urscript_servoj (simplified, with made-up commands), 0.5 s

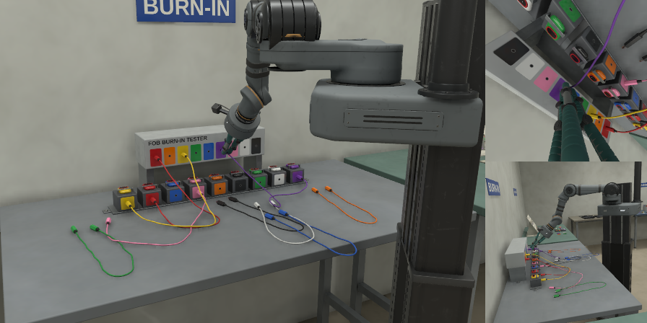R joints -14 86 79 80 -22 -31 113, 465 -519 148, 43 -58 -69, -41 56 -72, 8. Torso joints 939. Base. Camera 113 973 526, 19 -95 -26, -98 -20 0
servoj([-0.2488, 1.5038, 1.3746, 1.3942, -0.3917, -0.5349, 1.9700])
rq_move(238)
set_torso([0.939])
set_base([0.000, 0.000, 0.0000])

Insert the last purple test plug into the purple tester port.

servoj([-0.1836, 1.4212, 1.3988, 1.3297, -0.4174, -0.5064, 1.9927])
rq_move(254)
